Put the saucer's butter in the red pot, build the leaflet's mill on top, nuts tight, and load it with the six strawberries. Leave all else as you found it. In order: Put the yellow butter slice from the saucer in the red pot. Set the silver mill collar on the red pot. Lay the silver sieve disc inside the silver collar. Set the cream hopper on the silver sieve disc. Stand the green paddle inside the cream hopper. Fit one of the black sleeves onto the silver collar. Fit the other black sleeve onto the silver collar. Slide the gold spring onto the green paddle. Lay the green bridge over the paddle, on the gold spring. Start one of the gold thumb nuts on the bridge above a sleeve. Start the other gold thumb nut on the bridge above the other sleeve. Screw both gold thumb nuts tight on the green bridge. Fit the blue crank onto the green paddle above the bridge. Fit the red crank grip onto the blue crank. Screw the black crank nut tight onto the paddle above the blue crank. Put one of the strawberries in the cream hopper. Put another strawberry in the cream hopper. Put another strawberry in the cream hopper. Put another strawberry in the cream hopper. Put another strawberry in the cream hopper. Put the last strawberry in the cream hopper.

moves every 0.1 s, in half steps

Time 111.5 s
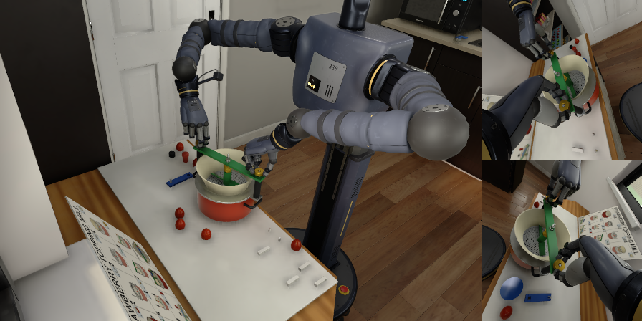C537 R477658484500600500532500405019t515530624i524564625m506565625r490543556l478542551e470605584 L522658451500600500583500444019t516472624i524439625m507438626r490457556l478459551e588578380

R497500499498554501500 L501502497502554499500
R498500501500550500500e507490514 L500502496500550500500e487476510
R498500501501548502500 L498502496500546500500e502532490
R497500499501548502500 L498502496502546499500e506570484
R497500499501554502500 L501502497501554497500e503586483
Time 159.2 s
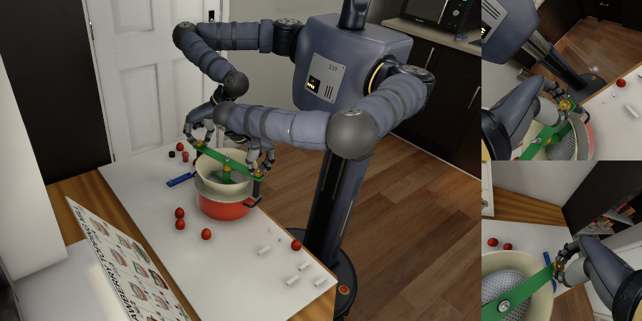C537 R477658485500600500400500507018t516529624i524561626m506563625r490543556l478542551e461599551 L522658452500600501417500445018t514471624i523437625m506438625r490457556l478458551e558590395

hold
hold
hold
hold
hold
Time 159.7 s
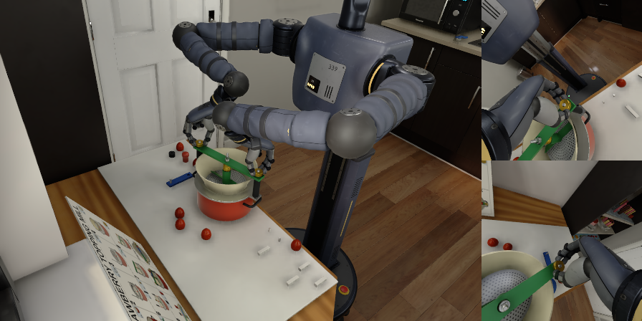C537 R477658485500600500400500507018t516529624i524561625m506563625r490543556l478542551e461599551 L522658452500600501417500445018t515471624i523436625m506438625r490457556l478458551e558590395

hold
hold
hold
hold
hold
hold
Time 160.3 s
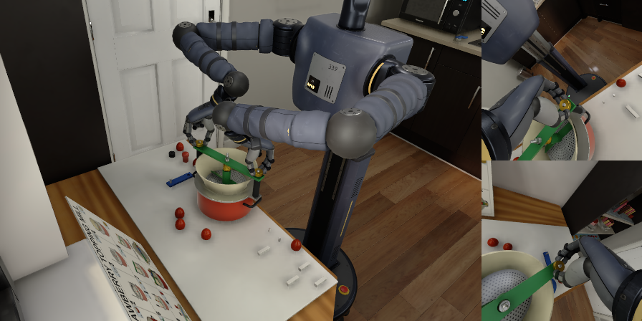C537 R477658485500600500400500507018t515529624i524561625m506563625r490543556l478542551e461599551 L522658452500600501417500445018t515471624i523436625m506439625r490457556l478458551e557590395

hold
hold
hold
hold
hold
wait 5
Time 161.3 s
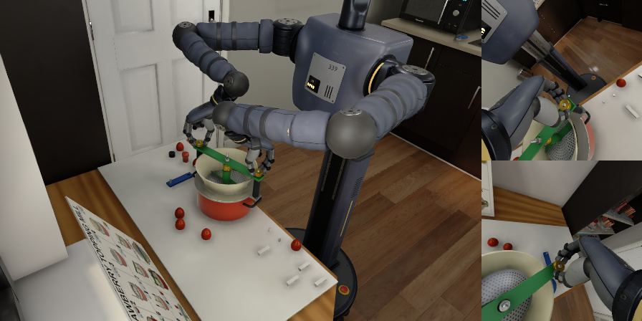C537 R477658485500600500400500507018t515529624i524561625m506563625r490543556l478542551e461599551 L522658452500600501417500445018t515471624i523436625m506439625r490457556l478458551e557590395

hold
Lt505475491
hold
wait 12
Rt501525491
hold
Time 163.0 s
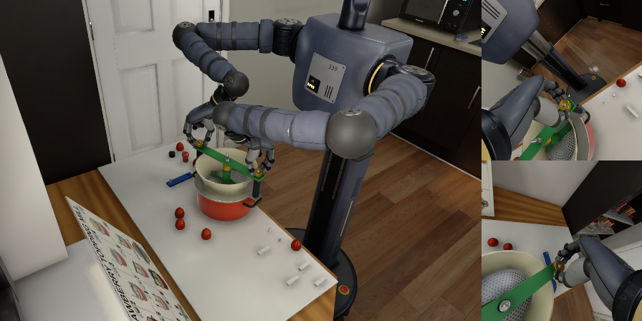C537 R477658485500600500400500507018t514529624i524561625m506563625r490543556l478542551e461599551 L522658452500600501417500445018t515471624i523437625m506439625r490457556l478458551e558590395

hold
hold
R501500502t501517495i498492498m500493497e499486498
Rt500504499i500498499m500498499e499484498
Rt500499500i500501500m500501500e500482496
Rt500498500i500503500m500502500
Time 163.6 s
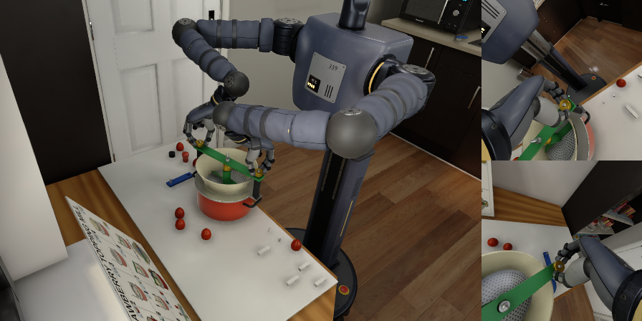C537 R477658485500600500400500507021t515526624i524562626m505564626r490543556l478542551e461596550 L522658452500600501417500445018t515471624i523436625m506439625r490457556l478458551e557589395

R498498501t500498500i500504500m500504500
R500494500t500496500i500507500m500506500r500500501l500499501
R500486500t500488500i500515500m500513500r500497503l500498503e499480498 Lt504482495i499512496m501503499
R502480499t500484500i499517500m500515500r500498506l501497504e499468498
R502476499500494500500t500489500m501512500r500499504l501498506e499468507
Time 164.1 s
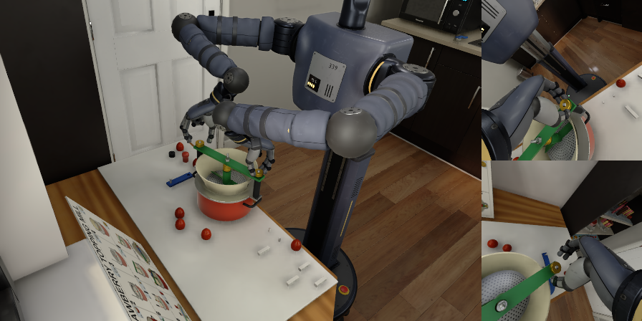C537 R477655485500600500400500507051t515513625i524579626m506579626r490541560l478540554e461592550 L522658452500600500417500445019t516471624i524436625m507438625r490457556l478458551e558589395

R503474501500486500500t500496500r500500503e501470515 L500500500m500502499
R501476502500476500500r500500502l500500503e503472525
R500482500500472500500r500500502l500500502e503482530 Lm500503499
R500486500500474500500r500500502
R500488500500478500500r500500502l501500502
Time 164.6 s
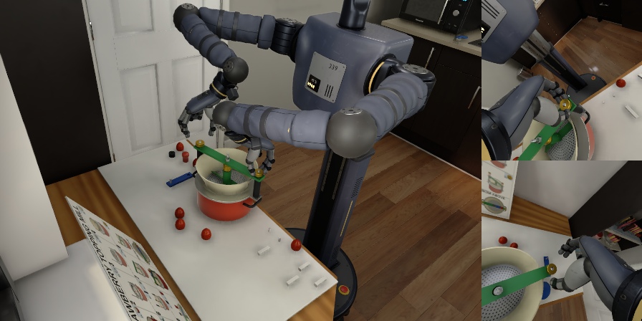C537 R477650485500600500401500485056t515511625i523582625m506583626r490541564l478539559e461586556 L522658452500600500417500445019t516471624i524436625m507438625r490457556l478458551e558589395

R500494500r500500502
R500498500500496500500
Rr500499501
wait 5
Rt500497500i499504500m499495498
Rt500490501i497512501m499481489
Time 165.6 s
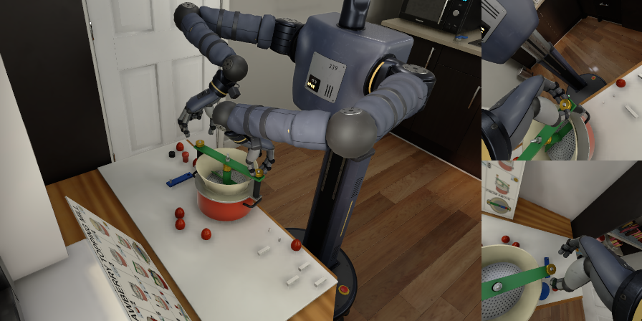C537 R477649485500600500402500482056t515511625i523583626m506582625r490540566l479539560e461586558 L522658452500600500417500445019t516471624i524436625m507438625r490457556l478458551e558589395

Rt500482500i494518500m499468472
Rt500480498i494517498m500468460
Ri495512497m502481462
Ri497506498m502493477
Rm500499491
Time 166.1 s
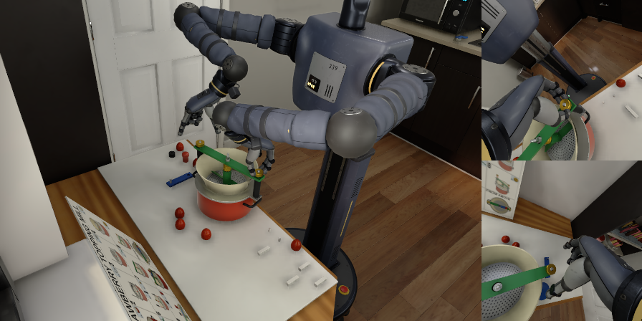C537 R477649485500600500402500482071t515489623i516605624m506544578r490540566l479539560e461586558 L522658452500600500417500445019t516471624i524436625m507438625r490457556l478458551e558589395

Rm500500497
hold
hold
hold
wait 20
R493504503500492500500t500512502i500493502 L500502500t501490497i499507498m500502499
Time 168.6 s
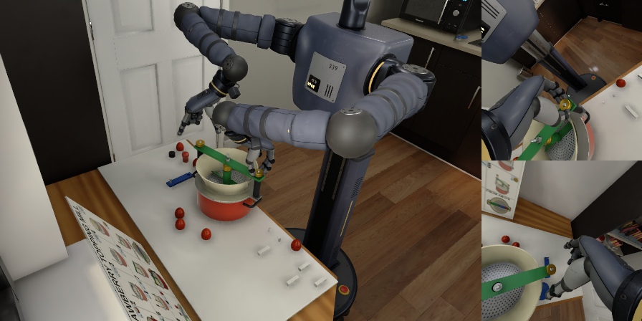C537 R477649485500600500402500482072t515488623i515606624m506544575r490540566l479539560e461586558 L522658452500600500417500445019t516471624i524436625m507438625r490457556l478458551e558589395

R485508505500482500500t501516501i500488502 Lt500499500i500501500m500501500
R477512509500472500500t500514499i500486501 Lt500501500i500499500m500499500
R475516512500466500500t500510493i500488495 L500500500t500502500i500497500m500497500
R475520512500464500500t500510487i500489489 L500498500t500503500i500496500m500495500
R476520509500462500500t501510484i501488483 L502494499t500507500i500493500m500491500r500501502l500501501
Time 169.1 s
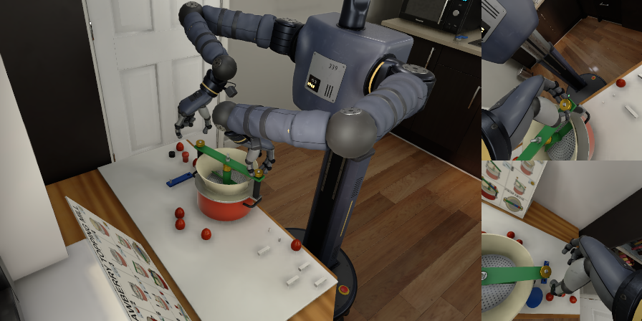C537 R471653487500600500410500457041t515509618i515586621m506544575r490540566l479539560e464588572 L522658452500600500417500445025t515474624i524433625m507435625r490457556l478458551e558589395

R477522509498462501500t501510488i501490487 L502484499t500514500i500486500m500484500r500502504l500502503
R481522507498464501500t500506494i501491493e518502547 L502474499t500513500i500487500m500485500r500503505l501502506
R482524509500464500500t500503498i500497498 L504468494500494500500r500501506l500501504
R483524506500464500500t500502499 L508468485500486500500e524476484
R485526505500464500500t501505499i501497499m500500498l500500499 L520474464500476500500r500500504l500500502e545478470
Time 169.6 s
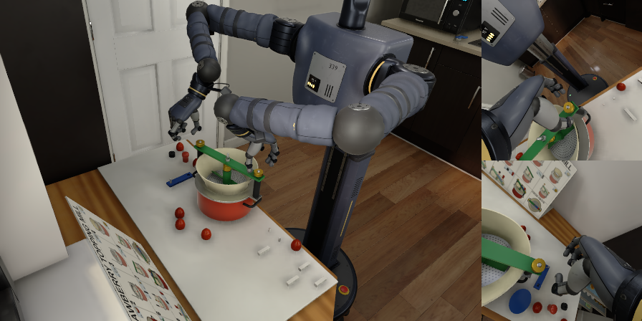C537 R466660489500600500430500428026t516518607i516574608m506544575r490540566l479539560e469590584 L523652450500600500419500441055t515488624i524418625m507418625r490459563l478460556e561585393

R487528504500462500500t500503500i500498500m500500499l500500499 L533482444499468498500e570484456
R487528504500462500500t500503499i500496499 L542490431500464500500
R489528505500464500500t500507498i501492497m500500497r500501498l500500498 L546494425500464500500r500500501l500500501
R489528505500464500500t500499500i500498500m500500501r500501500l500500501 L545496423500464500500e599500457
R491530504500464500500t500498501i499503501r500500501l500500501 L545496423500464500500l501500501e597500467
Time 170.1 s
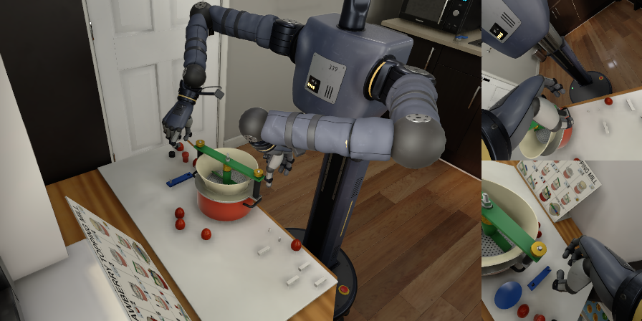C537 R462667491500600501459501409015t516525605i518567606m506544572r490541565l479539558e471591589 L533648432500600500443500418056t515488624i524418625m507418625r490460566l478460558e584584381

R491532504500462500500i499505502 L545496423499464498500l501501501e602500473
R491532504500462500500 L545496423499464498500e598502482
R490530502500464500500e498508490 L543494424500464500500e594502488
R492530502500464500500 L544496426500464500500e597504494
R495532503500462500500 L546496425500462500500
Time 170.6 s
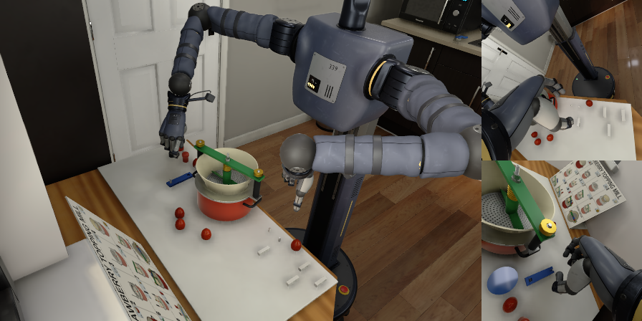C537 R460676492500600501492501400021t516522606i517572608m506544574r490540566l479539560e469592586 L546647411500600500474500403056t515488624i524418625m507418625r490460566l479461559e611584376

R495534503498462501500 L545496423499464498500
R495534503498462501500 L543496424499464498500
R496534502500462500500 L543496424500464500500
R496534502500462500500 L542496429500466500500
R496536502500462500500 L538496435499470498500
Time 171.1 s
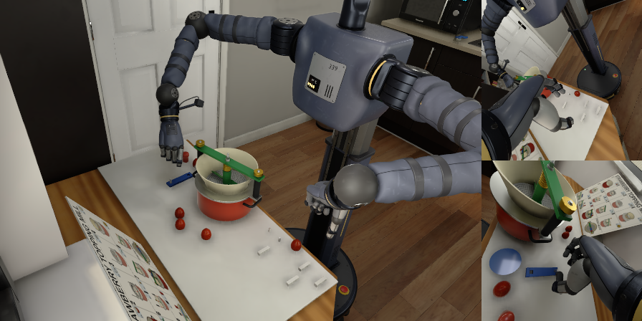C537 R458685492500600500527500404021t516522606i517572608m506544574r490540566l479539560e467599581 L558646391500600501508501400056t515488624i524418625m507418625r490460566l479461559e632588379

R498536501500462500500 L528496451499478498500
R498536501500464500500 L517498470498486501500
R498536501500464500500e492520469 L507500488498492501500
R498536501498464501500 L503500496e501490502
R498530501498468501500 Le497492499
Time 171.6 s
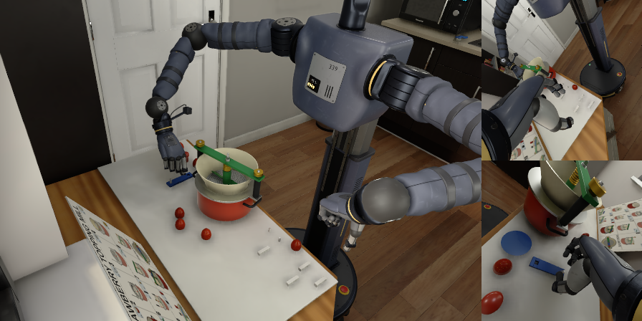C537 R458695492500600500558500418021t516522606i517572608m506544574r490540566l479539560e465606573 L563646383500600500521500402056t515488624i524418625m507418625r490460566l479461559e638589381

R501522502500476500500
R500510500
R500504500
R501500502501500502500
R501500502
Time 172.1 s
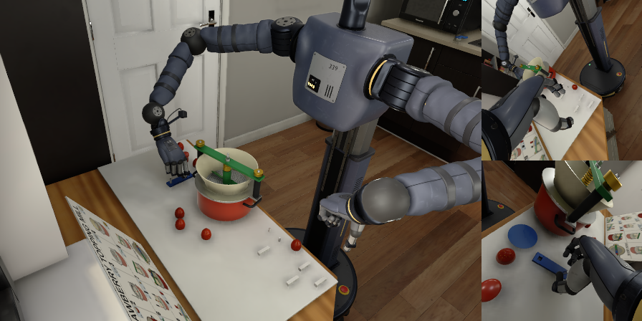C537 R458698492500600500566500425021t516522606i517572608m506544574r490540566l479539560e465609569 L563646383500600500520500402056t515488624i524418625m507418625r490460566l479461559e638588381

hold
hold
R500508500
R498516501
R499530503
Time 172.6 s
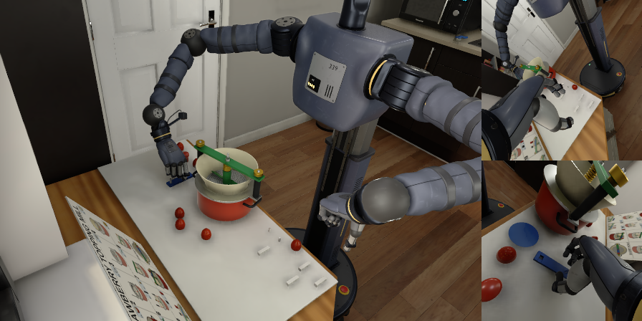C537 R458701492500600500566500425021t516522606i517572608m506544574r490540566l479539560e465610569 L563646383500600500520500402056t515488624i524418625m507418625r490460566l479461559e638588381

R501538502
R501532502
R500520500
hold
hold
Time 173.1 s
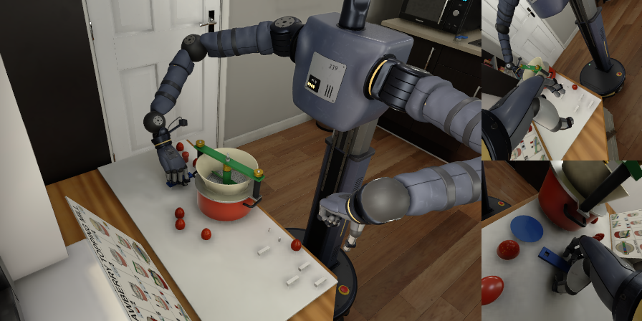C537 R458707493500600500566500425021t516522606i517572608m506544574r490540566l479539560e465614567 L563646383500600500520500402056t515488624i524418625m507418625r490460566l479461559e638588381

hold
R498502501t501505500i501495500
R500504500
Ri501495500
Ri500495500
Rt500501500i500495500
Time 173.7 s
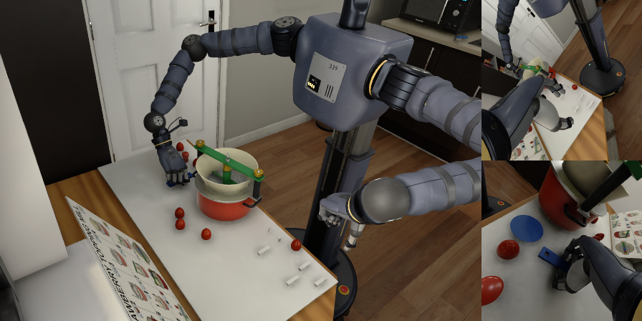C537 R458707493500600500566500425013t517526606i518566608m506544574r490540566l479539560e465614567 L563646383500600500520500402056t515488624i524418625m507418625r490460566l479461559e638588381

Rt500502500i500495500
Rt500503500i500501500
Rt500501500i500499500
Rt501503498i501496498m500500499r500500499l500500499
R498500501t501506497i502491496m500500497r500500497l501500497
R498492501t501509496i502489495
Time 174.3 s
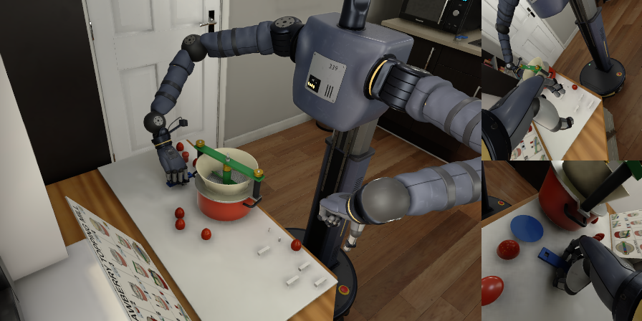C537 R458707493500600500566500425010t518529606i518564608m506544573r490540565l479539559e465614567 L563646383500600500520500402056t515488624i524418625m507418625r490460566l479461559e638588381

R498478501m500500497r500500497
R497464504t500510496i501489495m500500497r500500497l501500497
R495454509i502489495m500500497
R495430509m500500497r500500497e499460525
R498408505m500500497r500500497l500500498e499448529
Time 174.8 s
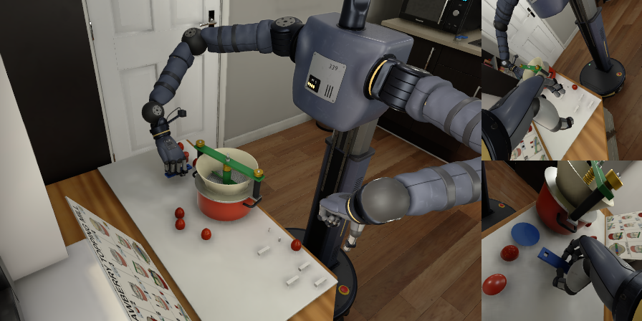C537 R457696494500600500566500425010t518529607i518563608m506544569r491540560l480539555e465608572 L563646383500600500520500402056t515488624i524418625m507418625r490460566l479461559e638588381

R502394499e502450528
R507390497500496500500m500500497r499501498l500501498e503450525
R512390492500492500500
R515392490501490497500m500500497l500501499
R520390486501486497500m500501498r500501499l500501499
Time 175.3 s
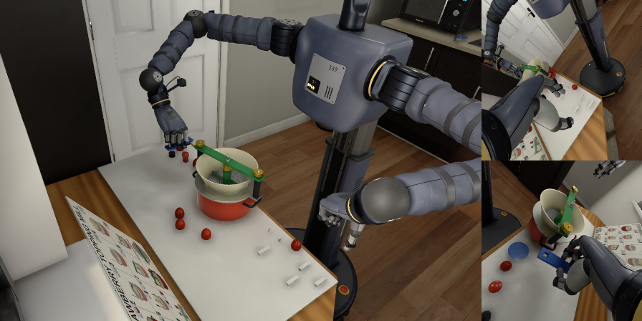C537 R459666493500600500570500428010t518529607i518563608m506544564r490540558l479540552e466595578 L563646383500600500520500402056t515488624i524418625m507418625r490460566l479461559e638589381

R526394485502484499500e498464496
R533398480500480500500e496462487
R539400475500474500500r500501499l500501499e493462477
R548406470502470499500e491464462
R554410465501466497500e490464456
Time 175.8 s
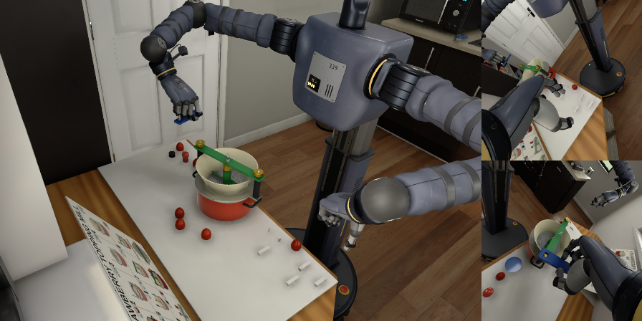C537 R468639487499600500583501445010t518529607i518563608m506545563r490542556l478542551e465585573 L563646383500600500520500402056t515488624i524418625m507418625r490460566l479461559e638588381

R556422464499462498500r499502499e489466445
R558432464500462500500
R560442463500462500500
R560452463500462500500
R557462466502462499500
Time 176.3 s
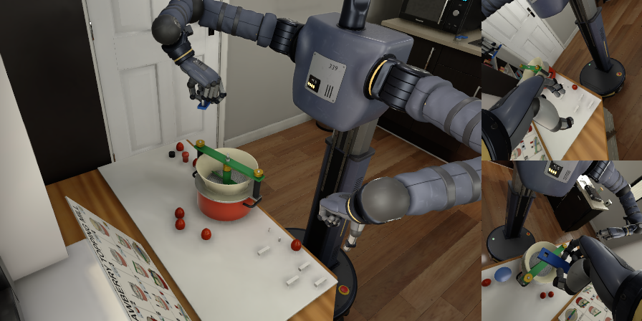C537 R484621477499600500597501478010t518529607i518563608m506545563r489543555l478542551e463577557 L563646383500600500520500402056t515488624i524418625m507418625r490460566l479461559e638588381

R555470467501462497500e501478433
R551480467499462498500
R548492470500462500500
R545506474500462500500
R542516476500462500500
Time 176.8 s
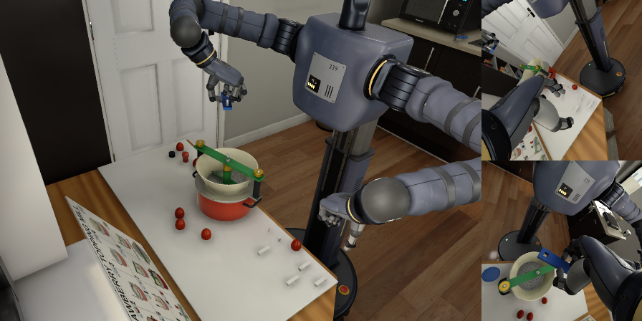C537 R498617469500600500599500514010t518529607i518563608m506545563r489543555l478542551e463574538 L563646383500600500520500402056t515488624i524418625m507418625r490460566l479461559e638589381

R536528478500462500500e508510438
R533542480500462500500e510512442
R527556483500462500500e509524445
R524568486500462500500e509530449
R519584489500462500500e509538454
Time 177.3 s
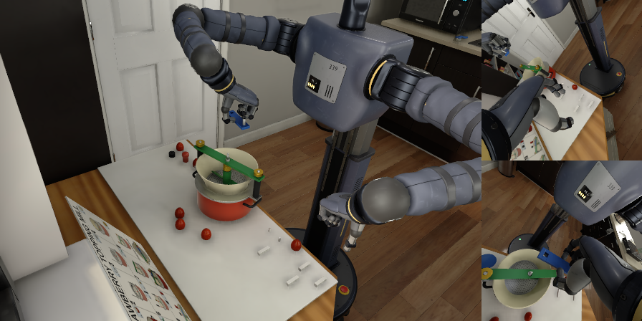C537 R507630464500600500588500548010t518529607i518563608m506545563r489543555l478542551e466580523 L563646383500600500520500402056t515488624i524418625m507418625r490460566l479461559e638589381

R514594491500464500500e510546455
R510594493500468500500e510548464
R505588497498472501500e510546471 Le499500498
R503564501500480500500
R501538502500488500500
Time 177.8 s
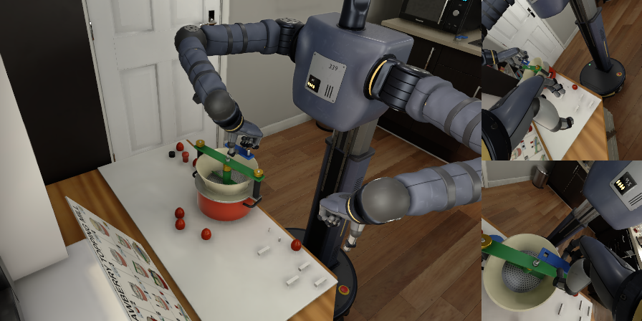C537 R509653462500600500571500571010t518529607i518563608m506545563r489543555l478542551e469591514 L563646383500600500520500402056t515488624i524418625m507418625r490460566l479461559e638588381

R500520500
hold
hold
hold
R501498502
hold
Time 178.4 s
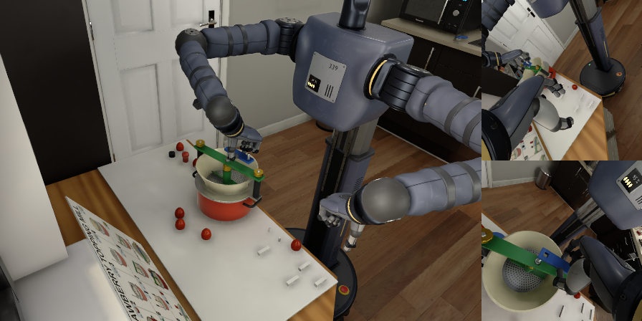C537 R509655462500600500569500572010t518529607i518563608m506545563r489543555l478542551e469593513 L563646383500600500520500402056t515488624i524418625m507418625r490460566l479461559e638589381

hold
hold
R496500497501500502500
R494502496503502505500
R494502496502502508500
R496502495501502506500
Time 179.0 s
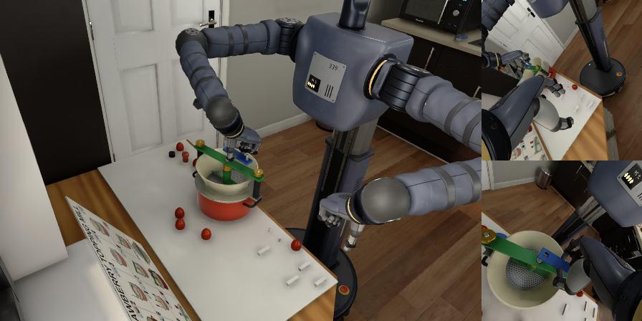C537 R508655462496600501570502571010t518529607i518563608m506545563r489543555l478542551e469592512 L563646383500600500520500402056t515488624i524418625m507418625r490460566l479461559e638589381

R496504497502502504500
R497508499
R500512500
R501514502
R501516502
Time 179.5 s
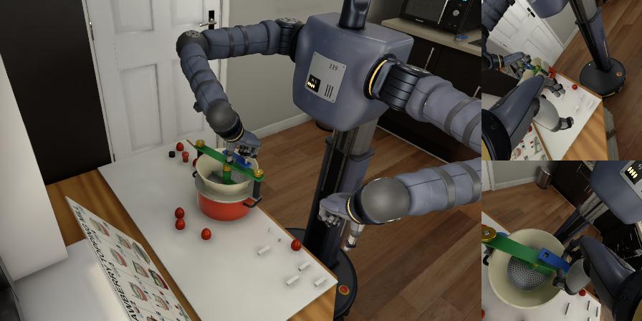C537 R508658461495600502570502571010t518529607i518563608m506545563r489543555l478542551e470594511 L563646383500600500520500402056t515488624i524418625m507418625r490460566l479461559e638589381

R500518500
R500520500
R500518500e501502497
R500512500 Le497500499
R500502500
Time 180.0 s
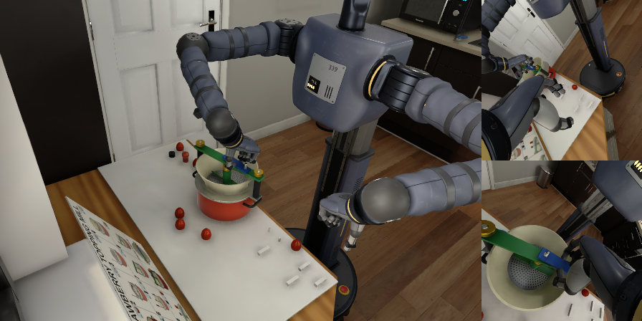C537 R508662461495600502570502571010t518529607i518563608m506545563r489543555l478542551e470595510 L563646383500600500520500402056t515488624i524418625m507418625r490460566l479461559e638589381

hold
hold
R498500501t501507496i501491496
R500502500t500503499i500497499
Rt500499500i500501500
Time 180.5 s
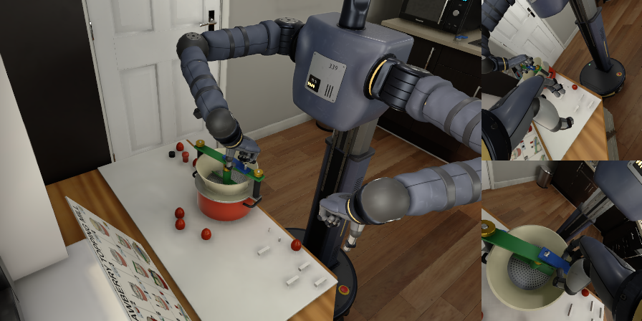C537 R508663461495600502570502571010t518529607i518564608m506545563r489543555l478542551e470595510 L563646383500600500520500402056t515488624i524418625m507418625r490460566l479461559e638589381

R500498500t499497500i500502500
R500496500t499496500i500504500
R500494500t500495500i500504500
R501484502t499491501i499510499m500499505r500498504l500498504
R501474502t499493500m500498507l500499503
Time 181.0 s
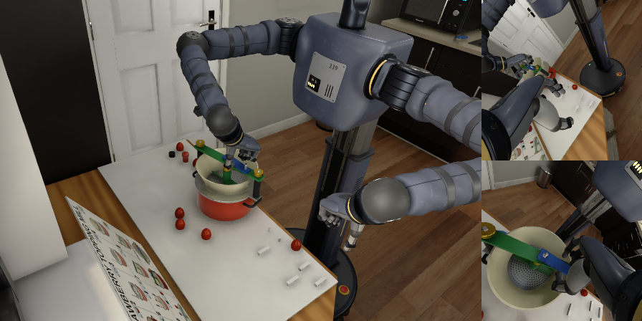C537 R508660461495600502570502571022t517520607i518572608m506544566r490542557l478541552e470594511 L563646383500600500520500402056t515488624i524418625m507418625r490460566l479461559e638589381

R500462500500504500500i499506499m500498508r500498507l501498506
R500458500500508500500i499502500m500500506r500500504
R498464501500520500500r500500502l500500503
R498476501500530500500m500501502r500500502l500500502
R500484500500530500500r500500502
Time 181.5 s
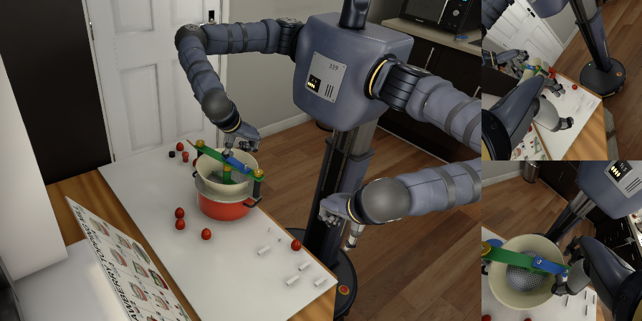C537 R508652461495600503581502558027t516518607i516576608m506544573r490541563l478540558e468590514 L563646383500600500520500402056t515488624i524418625m507418625r490460566l479461559e638589381

R500488500500526500500m500500501
R500494500500516500500r500500502l501500501
R500498500
hold
Rr500499501
hold
Rt501499504i500503506m500500505
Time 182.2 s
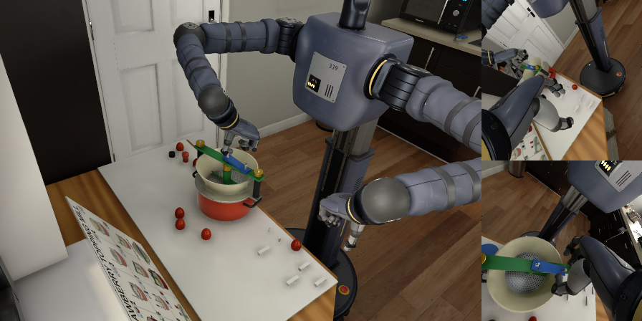C537 R508650461495600503586502550027t516518607i516576608m506544574r490540566l479540559e467590517 L563646383500600500520500402056t515488624i524418625m507418625r490460566l479461559e638589381

Rt502491513i501513515m499505523
Rt501481516i502523516m498528544
Rt498474512i504525509m498552544
Rt499480504i505513503m498552527
Rt498488499i506505500m503538507
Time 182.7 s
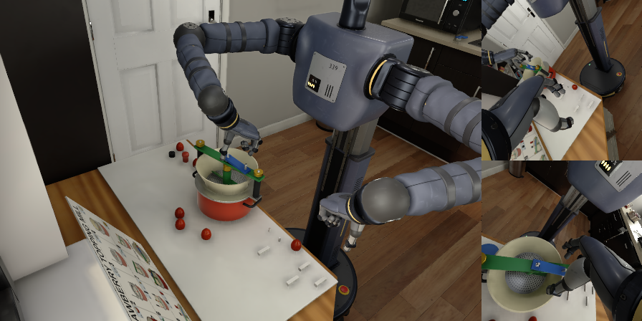C537 R508650461495600503586502550089t516493624i520604624m504588625r490540566l479540559e467590517 L563646383500600500520500402056t515488624i524418625m507418625r490460566l479461559e638589381

Rt499495499i504502500m503518500
hold
hold
hold
R497490504499502498500t500504501i500495501m500496500
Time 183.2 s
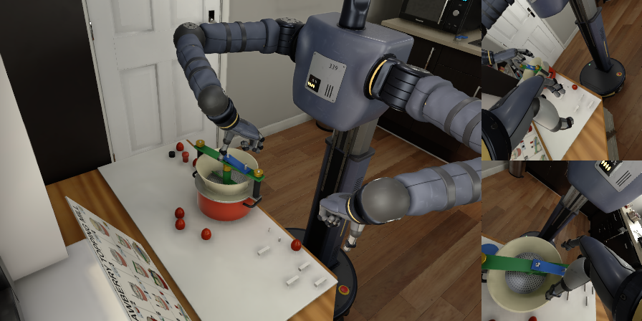C537 R508650461495600503586502550096t515488623i524605625m507606625r490540566l479540559e467590517 L563646383500600500520500402056t515488624i524418625m507418625r490460566l479461559e638589381

R492482511499504498500t500512502i500488501m500488500
R480484527500508500500t500513501i500489500m500488500e489484532
R467490547500510500500t500513500m500488500e482488555
R451498565499512498500t500510500i500493499m500488500e478496579
R441506577499514498500t500512500i500489500m500488500e478502599
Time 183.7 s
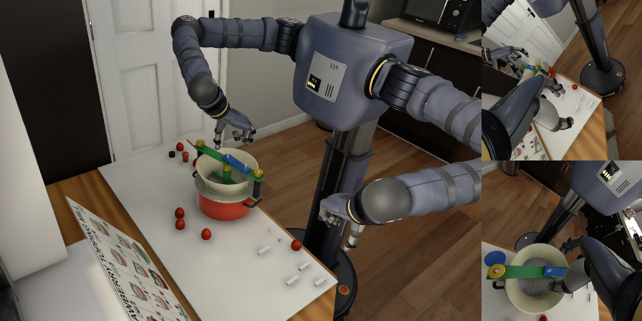C537 R501647470496600503590502544071t515504624i523591625m507590625r490540566l479540559e463588529 L563646383500600500520500402056t515488624i524418625m507418625r490460566l479461559e638589381

R439510580499516498500t500507500i500488500m500490500e485504598
R439512580500516500500t500504500i500495500m500495500e491504602
R439516580500516500500t500503500i500497500m500497500e497510597
R441520581500516500500e504512596
R440526579499518498500t500509499i500495499m500496499r500500498l500500499e509512589
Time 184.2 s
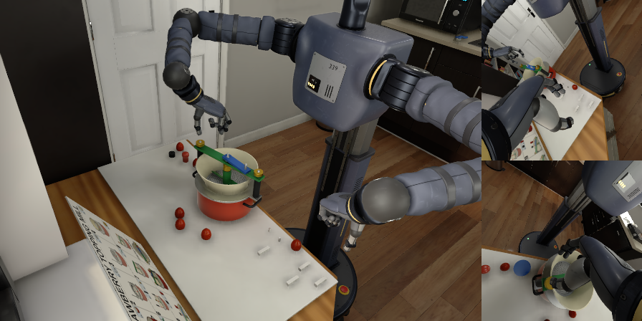C537 R484651492498600502596502529052t515513625i523580625m507580625r490540566l479540559e461590557 L563646383500600500520500402056t515488624i524418625m507418625r490460566l479461559e638589381

R439532578499518498500t500501500i500499500m500499500r501500500l500499501e514512584
R441538577500518500500e516516576
R446546572500520500500t500497500r500500501e518516567
R450556566500520500500i500501500m500501500
R453566560500520500500
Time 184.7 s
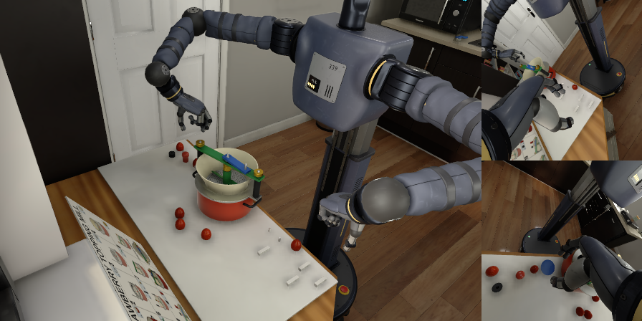C537 R468663512499600501599500511049t515514624i524579625m507579625r490540566l479539560e465594577 L563646383500600500520500402056t515488624i524418625m507418625r490460566l479461559e638589381

R460576550498520501500
R469584541497520499500
R478584528500518500500
R488576517500514500500e500522496
R494556507498508501500e499516494 L500500500
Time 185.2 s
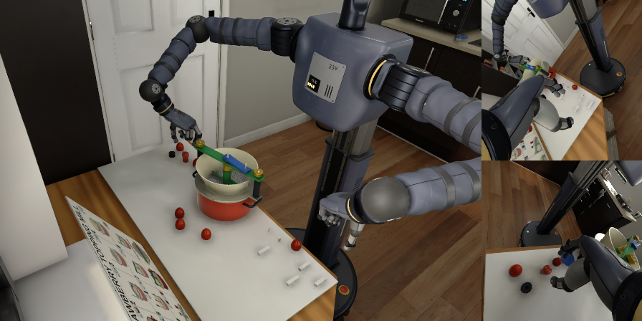C537 R461685522500600501600500494050t515514624i524579625m507579625r490540566l479539560e468602581 L563646383500600500520500402056t515488624i524418625m507418625r490460566l479461559e638589381

R499534503498506501500e501512497
R500516500e498502496
R500504500e500502500
hold
hold
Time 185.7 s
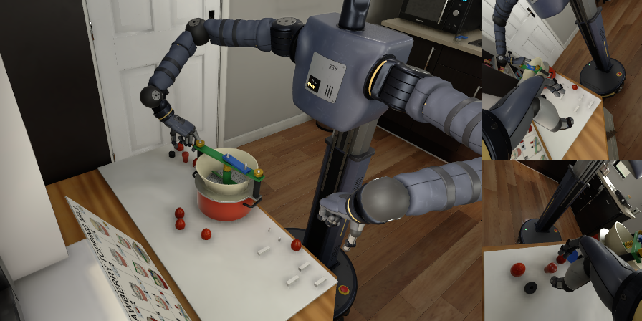C537 R460689522500600500600500491050t515514624i524579625m507579625r490540566l479539560e468603580 L563646383500600500520500402056t515488624i524418625m507418625r490460566l479461559e638589381

hold
R500506500t500504500i500496500m500496500
R502516499t500505500i500495500m500495500
R502528499t500505500i500495500m500495500
R500534500t500504500i500495500m500495500
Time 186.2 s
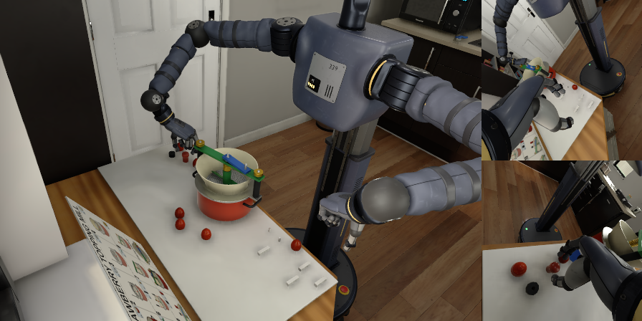C537 R461694522500600500600500491041t515519624i524574625m507574625r490540566l479539560e467605579 L563646383500600500520500402056t515488624i524418625m507418625r490460566l479461559e638589381

R500528500t500504500i500495500m500495500
R501520502i500495500m500495500
Rt500504500i500495500m500495500
R500502500t500504500i500495500m500495500
Rt500504500i500495500m500495500
